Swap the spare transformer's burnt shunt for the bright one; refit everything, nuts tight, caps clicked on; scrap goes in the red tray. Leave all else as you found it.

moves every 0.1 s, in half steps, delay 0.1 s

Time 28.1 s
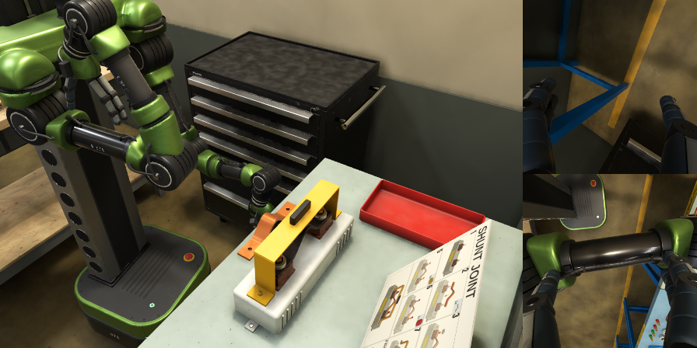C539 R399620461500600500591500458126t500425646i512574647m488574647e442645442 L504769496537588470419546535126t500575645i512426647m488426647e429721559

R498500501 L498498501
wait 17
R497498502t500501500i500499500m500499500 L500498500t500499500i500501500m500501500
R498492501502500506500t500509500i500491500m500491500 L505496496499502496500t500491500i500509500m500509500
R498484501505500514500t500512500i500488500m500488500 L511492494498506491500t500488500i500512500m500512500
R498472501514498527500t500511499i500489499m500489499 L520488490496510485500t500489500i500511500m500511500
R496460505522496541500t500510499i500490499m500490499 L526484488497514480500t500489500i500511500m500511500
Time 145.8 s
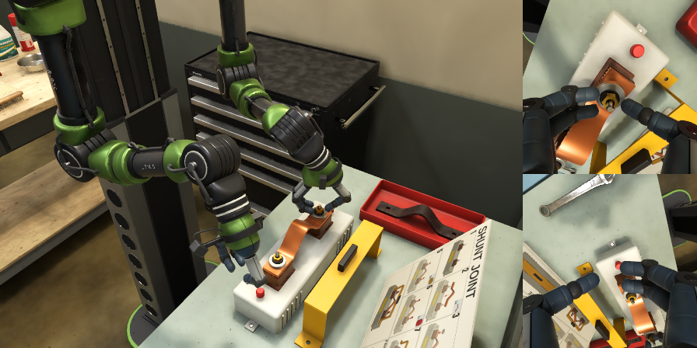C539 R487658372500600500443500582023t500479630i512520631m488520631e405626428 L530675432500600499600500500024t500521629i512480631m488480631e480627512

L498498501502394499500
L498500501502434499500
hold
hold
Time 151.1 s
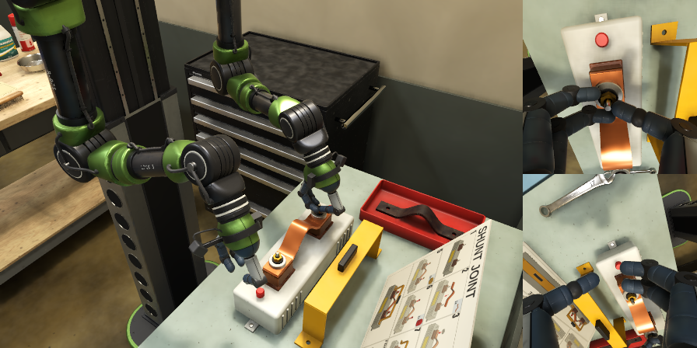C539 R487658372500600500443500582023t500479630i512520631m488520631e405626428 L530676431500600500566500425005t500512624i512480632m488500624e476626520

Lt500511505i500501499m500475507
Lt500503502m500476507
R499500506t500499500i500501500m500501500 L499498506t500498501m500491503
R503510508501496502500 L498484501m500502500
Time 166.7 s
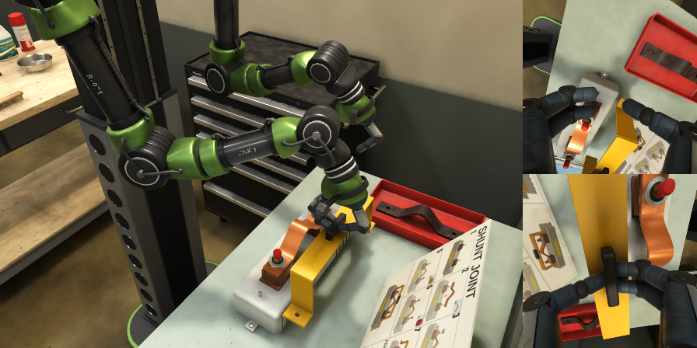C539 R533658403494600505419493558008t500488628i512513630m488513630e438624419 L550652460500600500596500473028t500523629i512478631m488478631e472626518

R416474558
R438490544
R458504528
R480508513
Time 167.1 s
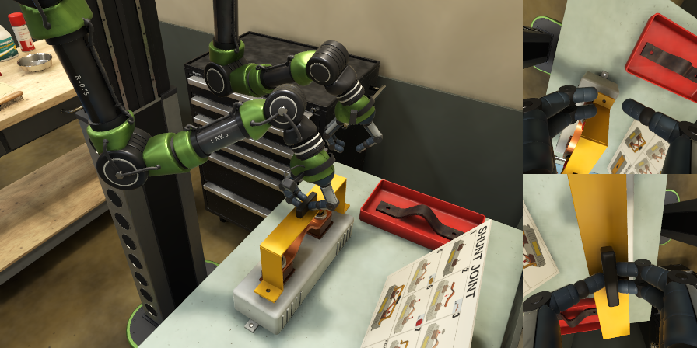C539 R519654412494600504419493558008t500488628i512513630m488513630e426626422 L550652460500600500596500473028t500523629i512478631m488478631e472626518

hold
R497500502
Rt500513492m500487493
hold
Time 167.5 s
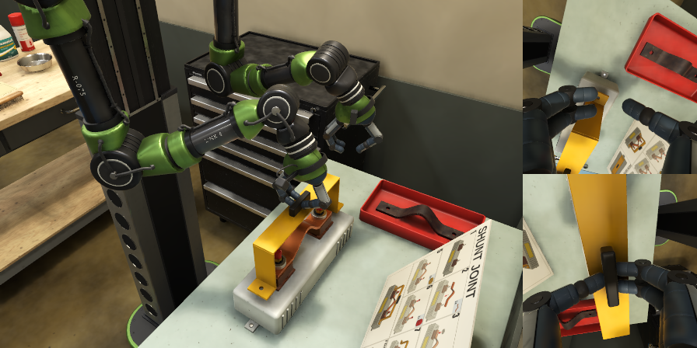C539 R516655414494600505419492558008t500488628i512513630m488513630e424627422 L550652460500600500596500473028t500523629i512478631m488478631e472626518

hold
R497500502
R496504505
R496508505
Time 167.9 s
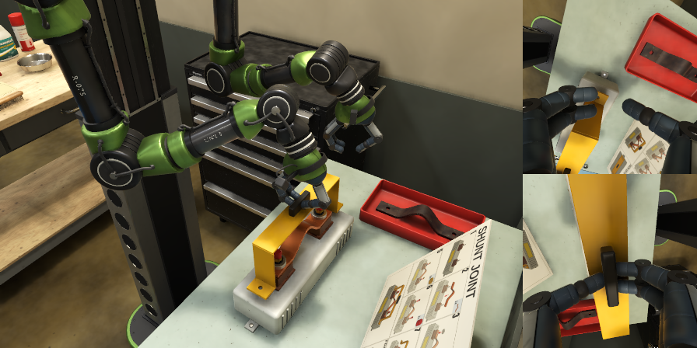C539 R516655414494600505419492558008t500488628i512513630m488513630e424627422 L550652460500600500596500473028t500523629i512478631m488478631e472626518

R495510504
R497512502
R496512501
R498512501
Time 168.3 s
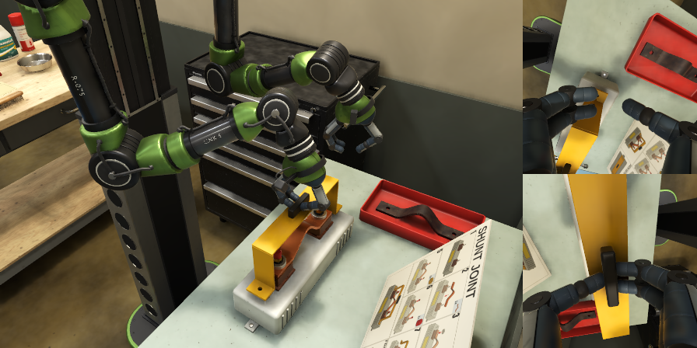C539 R516657415494600505419492558008t500488628i512513630m488513630e423627422 L550652460500600500596500473028t500523629i512478631m488478631e472626518

R497510500
R498512501
R497510500
R498512501
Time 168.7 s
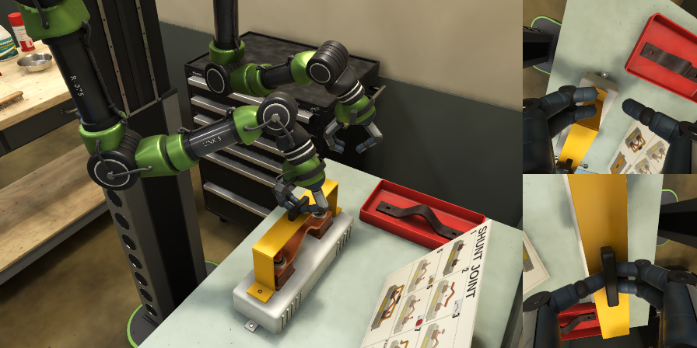C539 R516659415494600505419492558008t500488628i512513630m488513630e422627422 L550652460500600500596500473028t500523629i512478631m488478631e472626518

R498510501
R498508501t500513493i500487492
hold
hold
R498498501 L498500501
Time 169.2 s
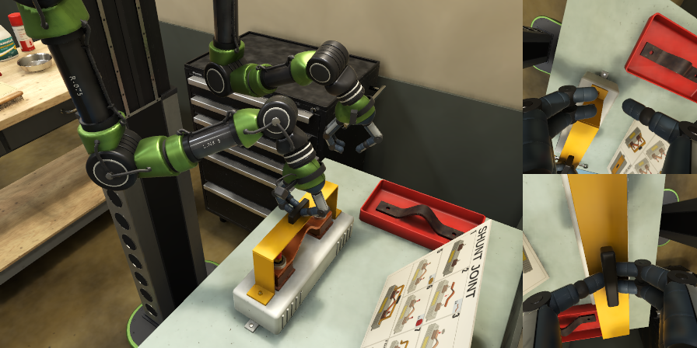C539 R516661415494600505419492558008t500488628i512513630m488513630e422627422 L550652460500600500596500473028t500523629i512478631m488478631e472626518

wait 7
Rt500512493i500488493m500488493
Rt500505497i500494497m500494497
Rt500499500i500500501m500500501
Rt500498500i500502500m500502500
Rt500498500i500503500m500503500
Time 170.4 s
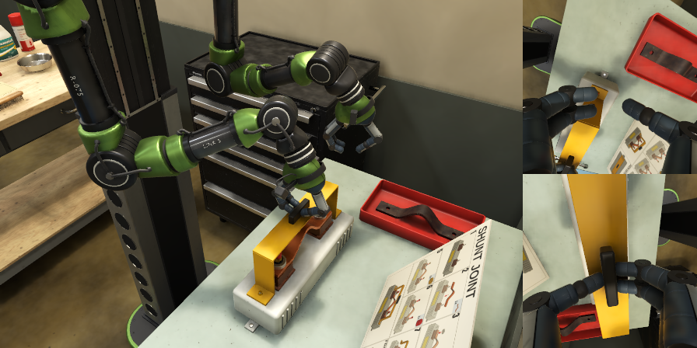C539 R516661414494600505419492558009t500486629i512513630m488513630e422627422 L550652460500600500596500473028t500523629i512478631m488478631e472626518

Rt500497499i500504499m500504499
Rt500492500i500508500m500508500
Rt500492500
Rt500494501
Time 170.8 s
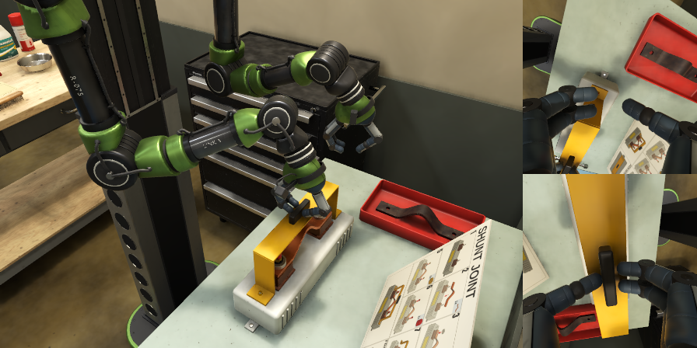C539 R516661415494600505419492558019t500482628i512518630m488518630e422627422 L550652460500600500596500473028t500523629i512478631m488478631e472626518

hold
Rt500499501i500501500
R497490500
R496476501
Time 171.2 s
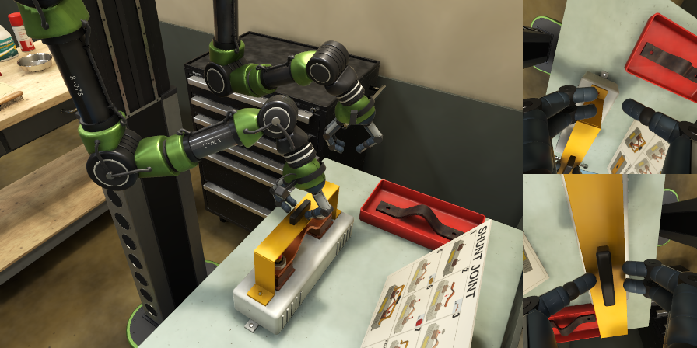C539 R516661415494600505419492558030t500476629i512522631m488522630e422627422 L550652460500600500596500473028t500523629i512478631m488478631e472626518

R482460499499506498500
R464450495496512498500
R435446492495518496500
R413444486494524495500
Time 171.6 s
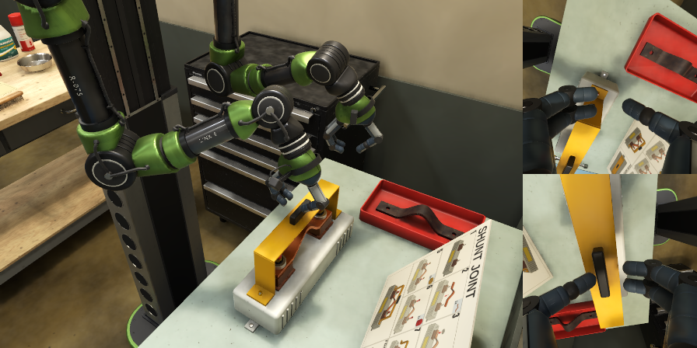C539 R513654414495600504421493561030t500476630i512523631m488522630e421627422 L551652460500600500596500473028t500523629i512478631m488478631e472626518

R402448485495528494500
R405452485495528494500
R420462489496524495500
R441472493496518498500
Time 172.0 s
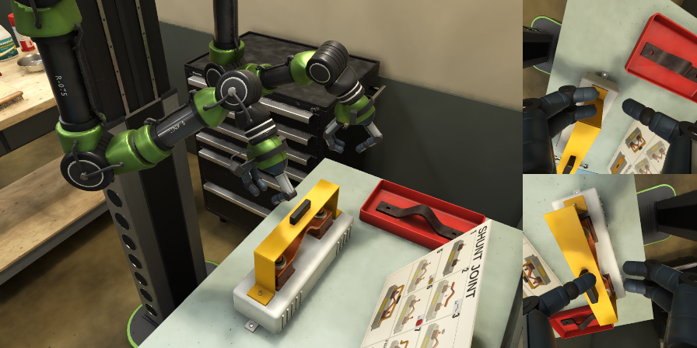C539 R497646412499600501431499573030t500476630i512523631m488522630e409627422 L550652460500600500596500473028t500523629i512478631m488478631e472626518

R464484495
hold
R494496499500502500500
R498498501
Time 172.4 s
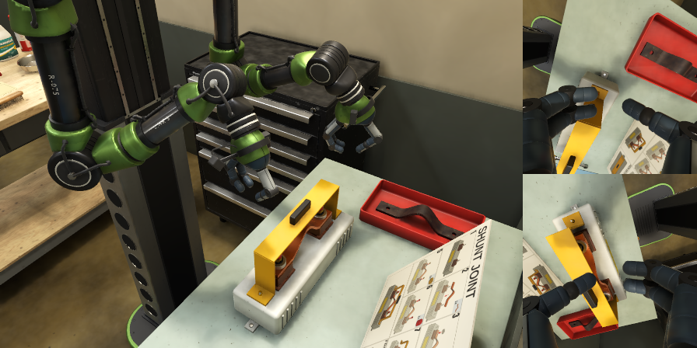C539 R491643411500600500436500577030t500476630i512523631m488522630e403626421 L550652460500600500596500473028t500523629i512478631m488478631e472626518

R498498501
hold
hold
hold
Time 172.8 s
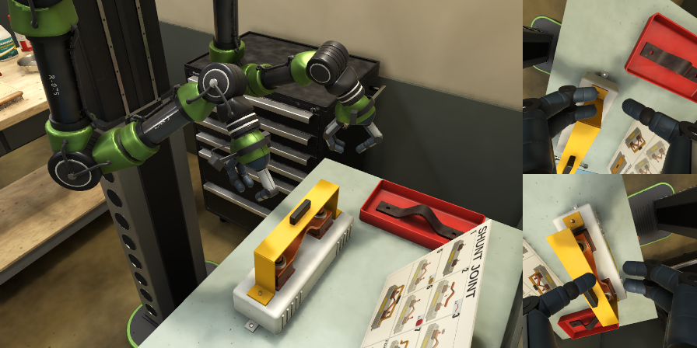C539 R491643411500600500437500577030t500476630i512523631m488522630e403626421 L550652460500600500596500473028t500523629i512478631m488478631e472626518

hold
hold
hold
hold
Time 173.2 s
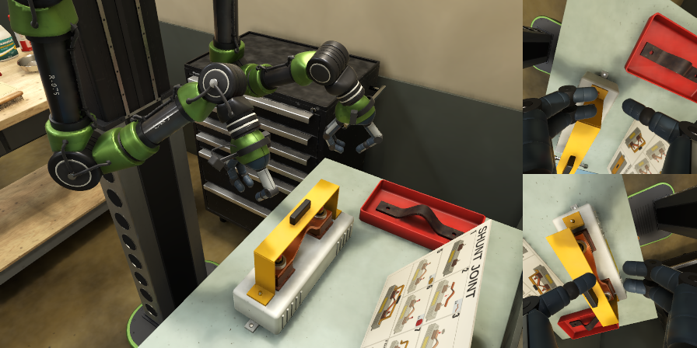C539 R491643411500600500436500577030t500476630i512523631m488522630e403626422 L550652460500600500596500473028t500523629i512478631m488478631e472626518

done
